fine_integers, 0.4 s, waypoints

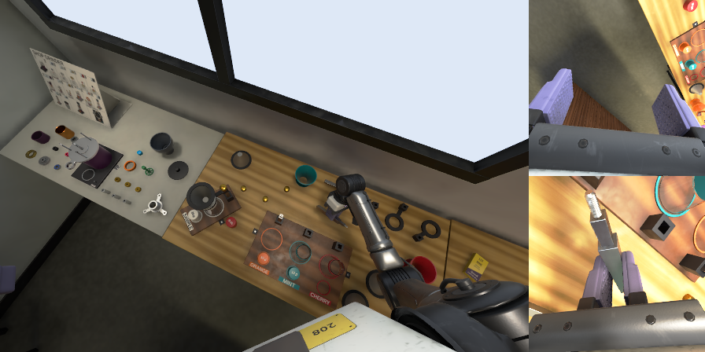R 264 -331 132, -36 27 -89, -5 95 31, 15. L 313 411 622, 0 0 -100, 0 -100 0, 94. Base. Head -20 69. Camera 212 -19 962, 34 -12 -93, -34 -94 0
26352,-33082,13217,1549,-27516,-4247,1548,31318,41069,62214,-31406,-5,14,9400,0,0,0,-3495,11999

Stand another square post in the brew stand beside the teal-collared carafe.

25196,-28640,16862,-2444,-24108,-4782,48,31343,41019,62208,-31416,-6,7,9400,-6,-1,0,-3475,12000
